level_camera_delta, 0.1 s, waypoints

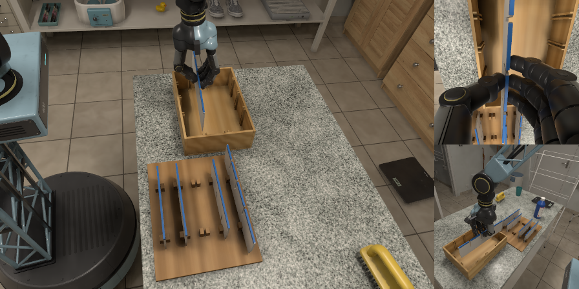R -9 571 697, 9 100 2, 98 -9 15, 0, tips 0 -12 175, 30 10 177, 0 9 177, -30 9 177. Camera 1610, 6 79 62, 100 -8 0

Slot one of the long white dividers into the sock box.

R500500505500495499501t500522488i500490495m500490495r500490495
